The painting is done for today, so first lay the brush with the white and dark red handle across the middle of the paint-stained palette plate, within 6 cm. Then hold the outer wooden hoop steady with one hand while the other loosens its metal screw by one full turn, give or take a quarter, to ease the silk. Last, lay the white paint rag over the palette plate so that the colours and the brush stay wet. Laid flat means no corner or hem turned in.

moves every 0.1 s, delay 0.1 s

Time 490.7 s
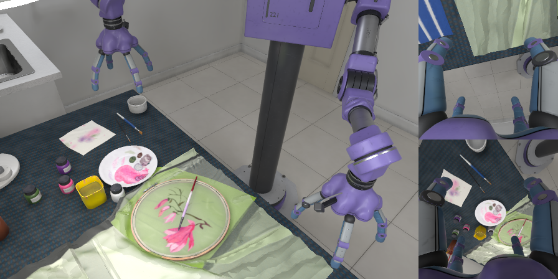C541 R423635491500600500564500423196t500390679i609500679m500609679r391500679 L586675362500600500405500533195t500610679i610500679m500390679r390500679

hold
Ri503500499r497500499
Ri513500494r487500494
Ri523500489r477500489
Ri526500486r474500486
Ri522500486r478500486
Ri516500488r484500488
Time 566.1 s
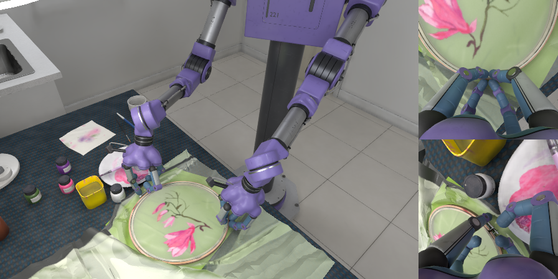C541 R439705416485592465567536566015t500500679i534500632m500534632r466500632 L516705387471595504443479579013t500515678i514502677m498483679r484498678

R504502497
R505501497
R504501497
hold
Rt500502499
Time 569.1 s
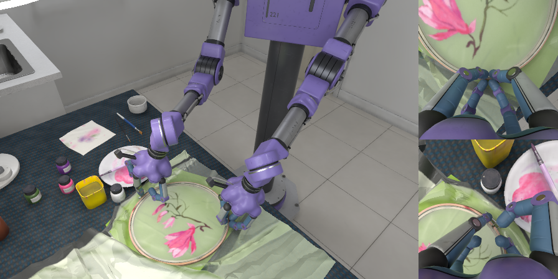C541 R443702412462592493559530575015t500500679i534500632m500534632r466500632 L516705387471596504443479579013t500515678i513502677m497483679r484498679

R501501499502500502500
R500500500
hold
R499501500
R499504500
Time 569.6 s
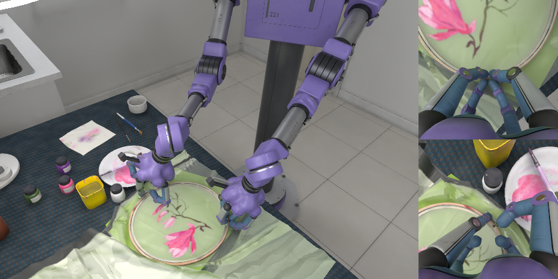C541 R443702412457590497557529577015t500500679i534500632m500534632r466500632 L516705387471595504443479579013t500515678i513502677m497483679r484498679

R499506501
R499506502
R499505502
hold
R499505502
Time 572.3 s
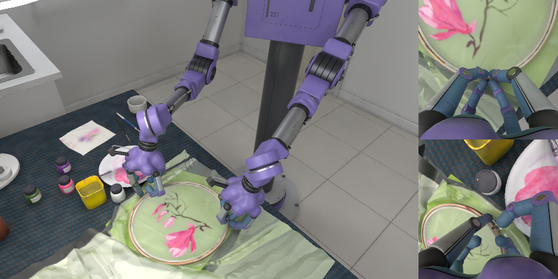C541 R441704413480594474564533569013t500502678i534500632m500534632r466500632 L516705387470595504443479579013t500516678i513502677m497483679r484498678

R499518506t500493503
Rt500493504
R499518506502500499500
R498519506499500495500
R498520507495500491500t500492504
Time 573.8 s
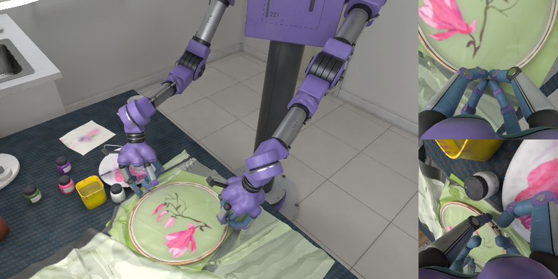C541 R440704414501589454571531563014t500501678i534500632m500534632r466500632 L516705387470595504443479579013t500516678i513502677m497483679r484498678

R504517501512500509500
R504517501514500511500
R504517502514500512500t500492505
R502517502514500513500t500492505
R501517503514501513500t500490505
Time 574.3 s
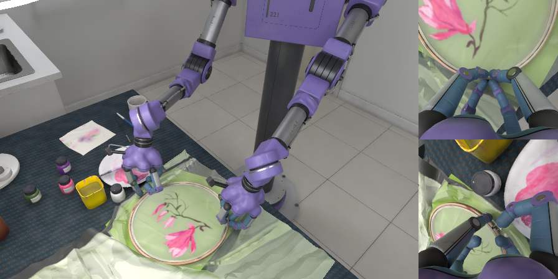C541 R441704413485594469566533568013t500502678i534500632m500534632r466500632 L516705387470595504443479579013t500516678i513502677m497483679r484498678

R500517504515501512500t500490505
R501516503514500512500t500492504
R501515504514500513500
R500515504513501512500t500495502
R498515505510501507500
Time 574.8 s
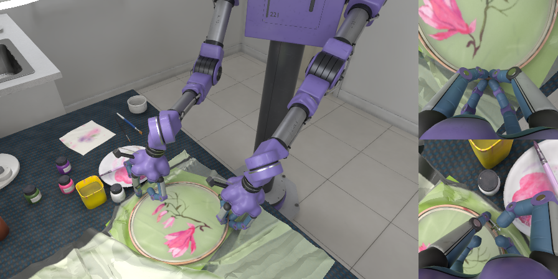C541 R441704413463592489559533574019t500496681i534500632m500534632r466500632 L516705387470595504443479579013t500516678i513502677m497483679r484498678

R497515506
Rt500497501
Rt500498501
hold
R497513506t500499500
R499508504502500499500t500499500
R500502502500500497500t500501500
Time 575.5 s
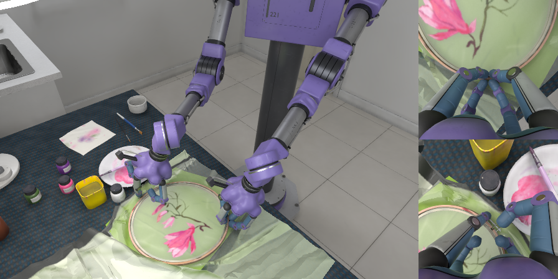C541 R441704413459591493558532575019t500496680i534500632m500534632r466500632 L516705387470595504443479579013t500516678i513502677m497483679r484498678

R501497500496500493500t500500501
R501494497492501489500t500502499
R500494495489500487500t500503498
R500496495489500487500t500503498
R500498498494500492500t500502499
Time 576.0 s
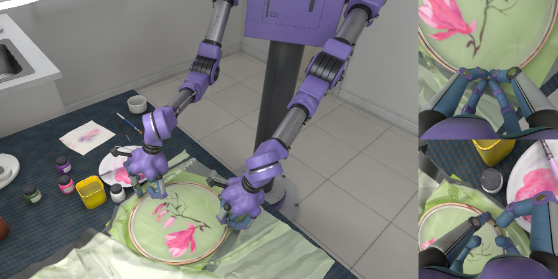C541 R442702412474595481563532571017t500498680i534500632m500534632r466500632 L516705387470595504443479579013t500516678i513502677m497483679r484498679

R500499499498500497500
hold
hold
R500501500504500506500
R501501500509500513500
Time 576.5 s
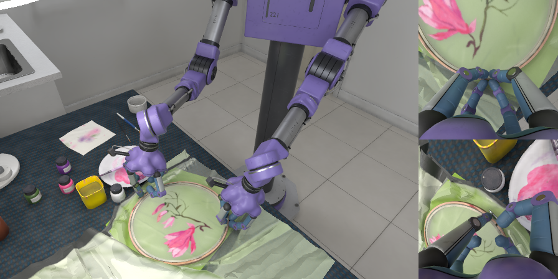C541 R442701411478595478564531570015t500500679i534500632m500534632r466500632 L516705387470595504443479579013t500516678i513502677m497483679r484498679

R504502499511499516500
R504503500511499516500
R503504500511500515500
R503503500511500513500
R502503500508500510500
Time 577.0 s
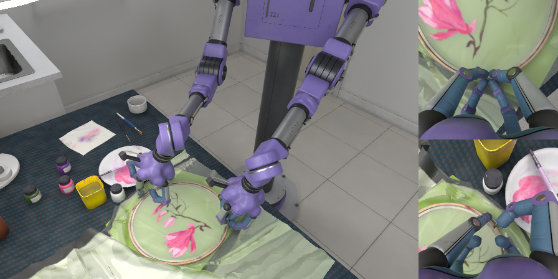C541 R443703412454589496555532577015t500500679i534500632m500534632r466500632 L516705387470595504443479579013t500516678i513502677m497483679r484498679

R501503500505500506500
R499505501
R499504501
R500504501
hold
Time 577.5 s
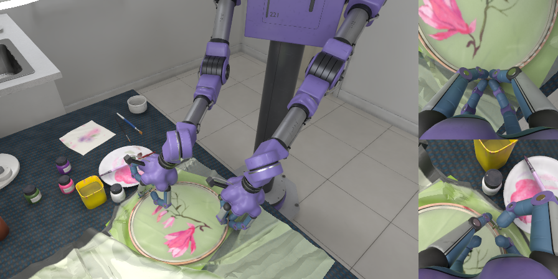C541 R443703412447585501552531579015t500500679i534500632m500534632r466500632 L516705387470595504443479579013t500516678i513502677m497483679r484498679

hold
R499506503
R498509505
R497511507
R496514509
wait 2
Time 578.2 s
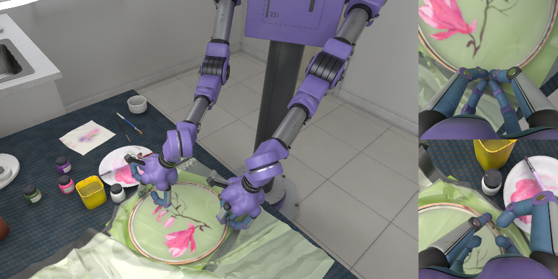C541 R443704412447585500552533579015t500500679i534500632m500534632r466500632 L516705387470595504443479579013t500516678i514502677m498483679r484498679

Rt500500499
hold
hold
R495515509t500502499
R495516510t500499501
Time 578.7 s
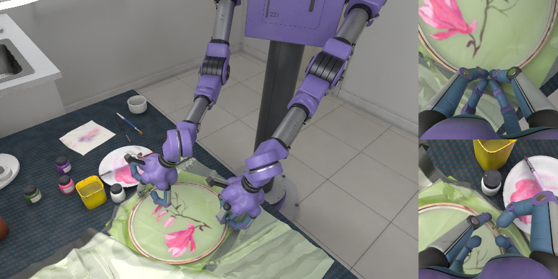C541 R443704413447585500552533579016t500499678i534500632m500534632r466500632 L515705387470595504443479579013t500516678i514502677m498483679r484498679

R495516510t500499501
Rt500500501
Rt500502499
Rt500501500
hold
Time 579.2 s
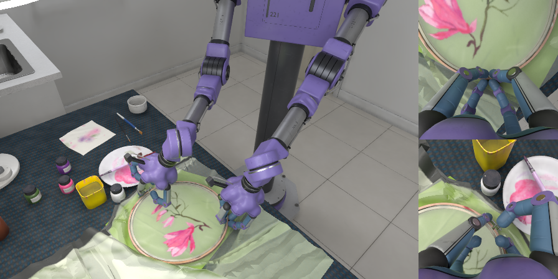C541 R442704413447585499552533579014t500501678i534500632m500534632r466500632 L515705387470595504443479579013t500516678i514502678m498483679r484499679

hold
R495517509 L503507500
Rt500499500 L504508500
R494518510 L505510499
Rt500499501 L506511499
R493519511 L506511499t500498499i500497500m502502499r502501499
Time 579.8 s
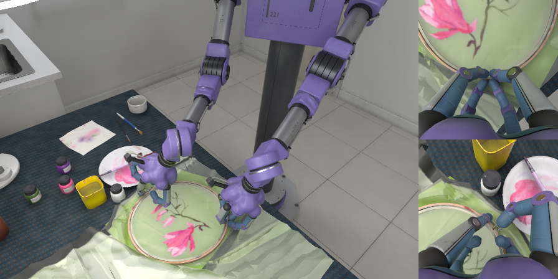C541 R442704413447585499552533579014t500501678i534500632m500534632r466500632 L515705387470595504443478579014t500517679i514503678m498483678r484499679

R493519512 Lt500497499i499496500r503500499
R492519512 Lt500496499m501503499
Rt500500499 Lt500495498i498496499m501504498r504500498
Rt500501499
Rt500498501 Lt500496498m501502499r502501499
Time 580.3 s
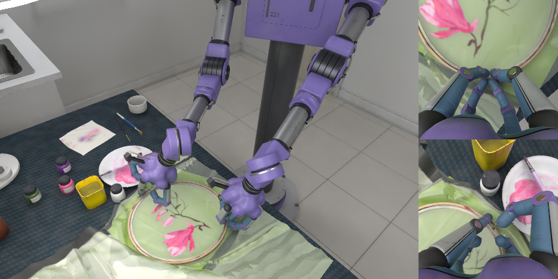C541 R442704413447585498552534579014t500501678i534500632m500534632r466500632 L515705387469595505443477579014t500518679i514505678m499485678r485499678

R493519511 Lt500496499i499495500
Rt500497501
Rt500497501
R493518510t500497501 Lm501501500r501501500
R496514507t500497502 L505511501t500497499i500495500
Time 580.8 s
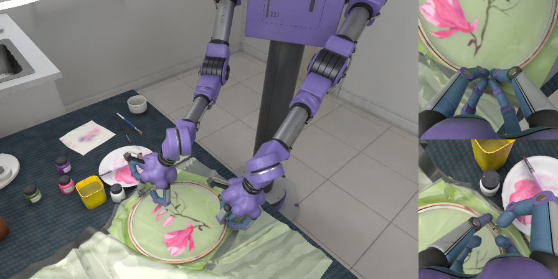C541 R442704413447585498552534578014t500501678i534500632m500534632r466500632 L515705387469595505443477579013t500518679i514505678m499485678r485499678

R499509504 L503511501m501500500r500501500
R499504502501501498500 L502511502i501496500
R498500500498501495500t500498501 L501511502m501500500r500501500
R496498502494500492500 Lr500501500
R494496503491500489500 Lt500499500
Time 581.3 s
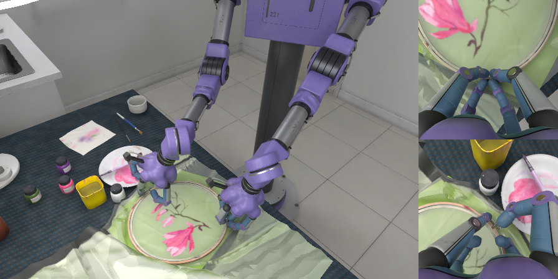C541 R443703414450587499554532578016t500499679i534500632m500534632r466500632 L515705387470595505443478579014t500517679i513504677m498484679r485499678

R494497504489500487500t500501499
R494498503489500487500t500502499
R495500503489500487500
R495501503489500487500
R496502503489500487500
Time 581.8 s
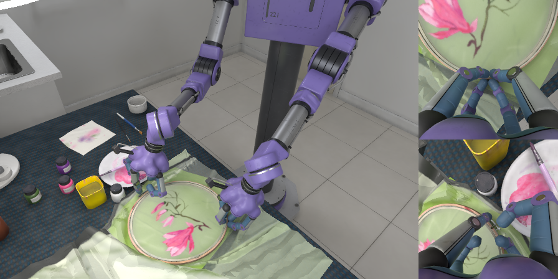C541 R441702415469593481561534572016t500499679i534500632m500534632r466500632 L515705387470595505443478579013t500517679i513504677m498484679r484499679

R496502503490499488500
R497501501493499492500
hold
hold
hold
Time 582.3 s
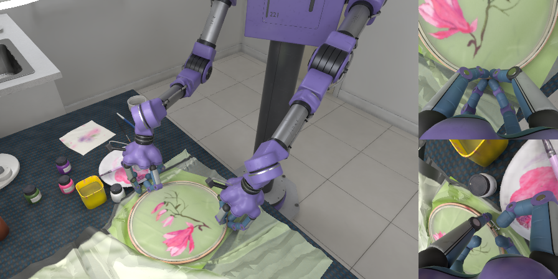C541 R440703416484593468566534567015t500500679i534500632m500534632r466500632 L515705387470595505443478579013t500517679i513504677m498484679r484499679

hold
hold
R500501499
hold
R500501498
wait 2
R499501500
R499502500
R500504500
R500505501
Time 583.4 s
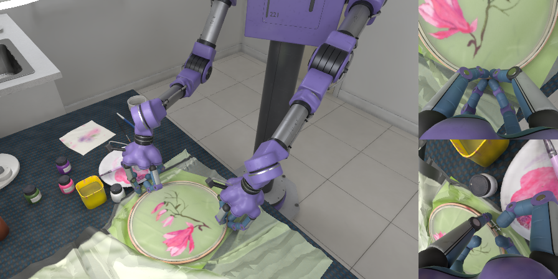C541 R440703416484593468566534567015t500500679i534500632m500534632r466500632 L515705387470595505443478579013t500517679i513504677m498484679r484499679

R500506501
R499506500
hold
R500505501
hold
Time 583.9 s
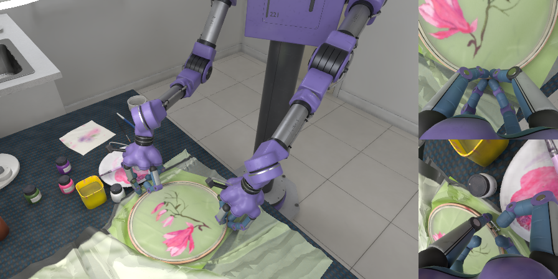C541 R440704416484593467566535567015t500500679i534500632m500534632r466500632 L515705387470595505443478579014t500517679i513504677m498484679r484499678

hold
R500509501
R500514502
R500518504500501498500
R500522506499500496500
R500523506496500493500
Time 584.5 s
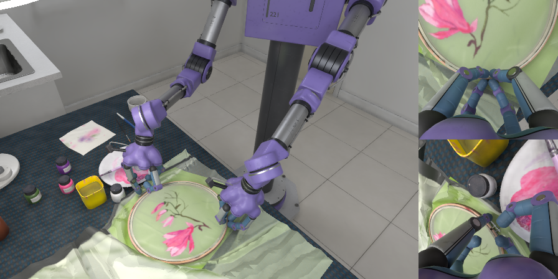C541 R439704416484593466566536566014t500501678i534500632m500534632r466500632 L515705387470595505443478579014t500517679i513504677m498484679r484499678

R500518503494500491500
R501515503496500493500
Rt500497501
hold
Rt500497502
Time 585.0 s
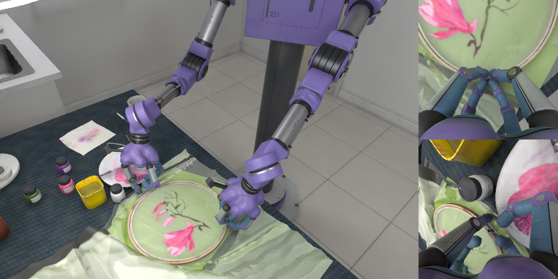C541 R439706417492590458569535563014t500501678i534500632m500534632r466500632 L515705387470595505443478579014t500517679i513504677m498484679r484499679

R502514501t500498501
R501508500t500498502
R499501500502500499500t500496502
R499494498506500502500
R500488496509499506500
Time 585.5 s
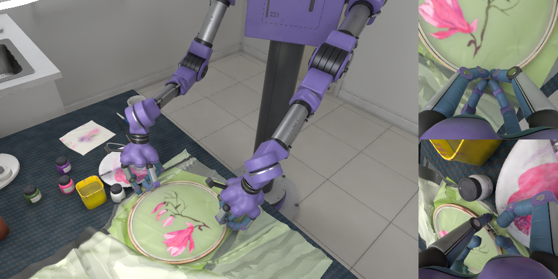C541 R439706417493591459569534564014t500501679i534500632m500534632r466500632 L515705387470595505443478579013t500517679i513504677m498484679r484499679

R505488492511499508500t500500499 L503511502
R508492489510500508500t500502499
R509496487508501507500
R508499488506500506500 Lt500498500
R505501493
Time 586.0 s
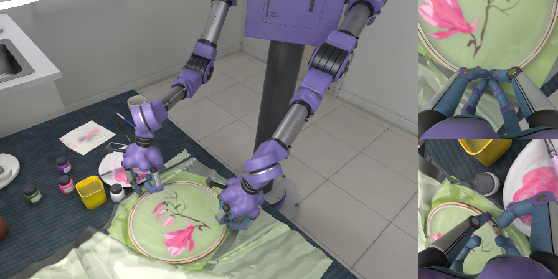C541 R441701414482595474565531569016t500499679i534500632m500534632r466500632 L515705387470595505443478579013t500517679i513504677m498484679r484499679

R502500497501500501500
hold
Lt500499500
R500501500
R497502504499500501500 Lm502500500
